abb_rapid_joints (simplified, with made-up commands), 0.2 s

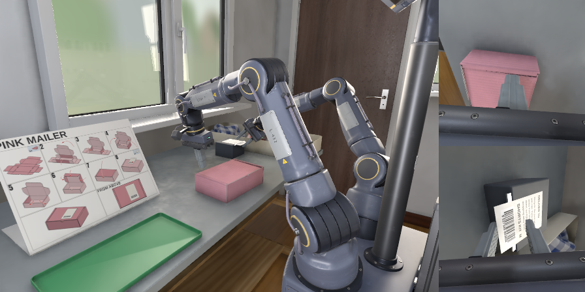R joints 16 39 8 71 -12 25 -109, 712 -325 87, 70 10 -71, 70 10 70, 40. L joints -30 37 -30 74 10 77 96, 528 121 123, -4 -21 -98, 100 6 -6, 0. Torso joints 362. Base. Camera -133 734 447, 66 -70 -28, -72 -69 1
T_ROB_R: MoveAbsJ [15.7,38.8,7.7,71.4,-11.9,24.8,-109.4], v10, fine, tool0;
T_ROB_R: g_MoveTo 40.2;
T_ROB_L: MoveAbsJ [-30.1,36.7,-29.9,73.8,9.9,76.6,96.5], v10, fine, tool0;
T_ROB_L: g_MoveTo 0.0;
Set_torso [362.2];
Set_base [0.0,0.0,0.0];

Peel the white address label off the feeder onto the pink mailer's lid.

T_ROB_R: MoveAbsJ [15.6,38.4,7.8,71.1,-11.9,25.4,-109.3], v50, fine, tool0;
T_ROB_R: g_MoveTo 22.6;
T_ROB_L: MoveAbsJ [-30.0,36.9,-29.8,73.6,10.0,76.7,96.4], v10, fine, tool0;
T_ROB_L: g_MoveTo 0.4;
